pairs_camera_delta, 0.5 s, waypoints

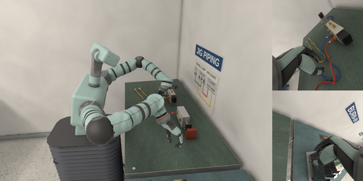R 172 238 780, 5 89 44, 75 26 -61, 25, tips 13 20 105, 17 58 105, 3 58 105. L 204 60 1343, 5 90 44, 30 40 -86, 25, tips 13 -20 104, 18 -58 105, 4 -58 105. Base. Camera 781, -5 -90 -44

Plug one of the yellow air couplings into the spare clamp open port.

R: position x=+0 y=+0 z=+0 grip=-1 thumb thumb_x=+0 thumb_y=+0 thumb_z=+0 index index_x=+0 index_y=+0 index_z=+0 middle middle_x=+0 middle_y=+0 middle_z=+1 | L: position x=-71 y=-76 z=+161 rotation rx=-1.4 ry=-29.1 rz=-13.8 grip=-1 thumb thumb_x=+0 thumb_y=+0 thumb_z=+0 index index_x=+0 index_y=+0 index_z=+0 middle middle_x=+0 middle_y=-1 middle_z=+0 | base forward=+0 left=+0 turn_left=+0.0
